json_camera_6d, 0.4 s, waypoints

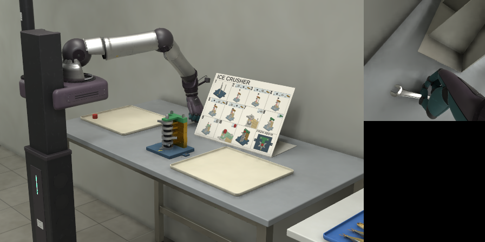R 61 0 2683, -21 72 66, 53 66 -54, 0, tips 20 43 102, 20 47 117, 7 45 62, -10 44 56, -22 42 51. Base. Camera 813, 0 -95 -30
{"arm": {"position": [0.061, 0.000, 2.683], "rotation": [0.825, -0.235, 0.515, 0.525, 0.656, -0.542], "gripper": 0.000, "thumb": [0.020, 0.043, 0.102], "index": [0.020, 0.047, 0.117], "middle": [0.007, 0.045, 0.062], "ring": [-0.010, 0.044, 0.056], "little": [-0.022, 0.042, 0.051]}, "base": [0.000, 0.000, 0.000]}

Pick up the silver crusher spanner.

{"arm": {"position": [0.060, -0.005, 2.679], "rotation": [0.824, -0.234, 0.516, 0.526, 0.655, -0.543], "gripper": 0.000, "thumb": [0.020, 0.045, 0.102], "index": [0.020, 0.044, 0.119], "middle": [0.007, 0.045, 0.062], "ring": [-0.010, 0.044, 0.056], "little": [-0.021, 0.042, 0.051]}, "base": [0.000, 0.000, 0.000]}
